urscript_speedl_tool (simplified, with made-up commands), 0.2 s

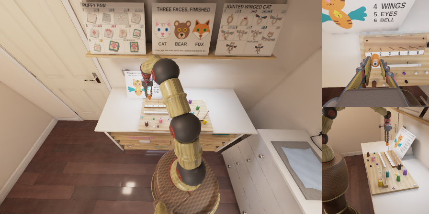R -110 738 708, 1 100 -1, 100 -1 -1, 28. Base. Camera 1810, 0 80 60, 100 0 0

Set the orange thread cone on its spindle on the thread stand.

speedl(in_tool([0.066, -0.092, -0.001, 0.00, 0.00, 0.00]), a=5)
rq_move(254)
set_base([0.000, 0.000, 0.00])
